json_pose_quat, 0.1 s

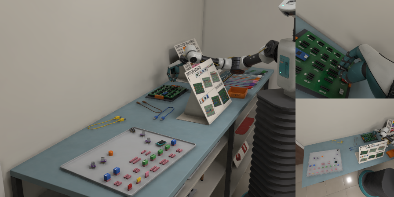R 496 -621 93, 5 1 -100, 76 -64 4, 11, tips 15 33 125, 24 58 126, 6 59 125, -10 42 57, -21 41 52. Base. Camera 1176 1590 722, -21 -92 -31, -97 22 0
{"arm": {"position": [0.496, -0.621, 0.093], "rotation": [0.007, 0.906, 0.422, 0.026], "gripper": 0.011, "thumb": [0.015, 0.033, 0.125], "index": [0.024, 0.058, 0.126], "middle": [0.006, 0.059, 0.125], "ring": [-0.010, 0.042, 0.057], "little": [-0.021, 0.041, 0.052]}, "base": [0.000, 0.000, 0.000]}

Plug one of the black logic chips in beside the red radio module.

{"arm": {"position": [0.495, -0.616, 0.068], "rotation": [0.018, 0.909, 0.416, 0.024], "gripper": 0.000, "thumb": [0.016, 0.041, 0.123], "index": [0.023, 0.054, 0.125], "middle": [0.006, 0.055, 0.124], "ring": [-0.011, 0.041, 0.057]}}
